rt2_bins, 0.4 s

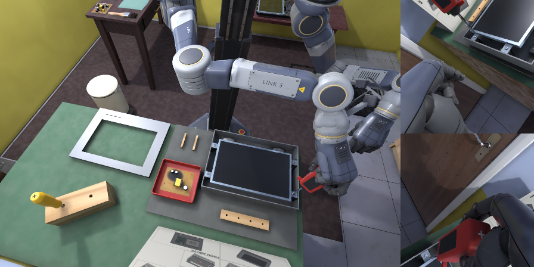R 564 222 1079, 1 4 -100, 91 41 2, 34, tips 3 21 123, 24 67 125, 7 73 126, -10 44 55, -22 42 51. L 404 391 975, 0 0 -100, -83 56 0, 72, tips 15 13 123, 15 -106 124, 6 -44 75, -10 -40 66, -21 -39 60. Base. Camera 760 -86 1576, -52 -3 -86, -8 100 1

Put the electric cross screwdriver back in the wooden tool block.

0 128 127 145 128 128 127 203 128 128 128 128 128 128 128 128 128 128 128 128 128 128 128 128 128 128 128 128 128 63 128 128 128 128 128 128 128 128 128 128 128 128 128 128 128 128 128 128
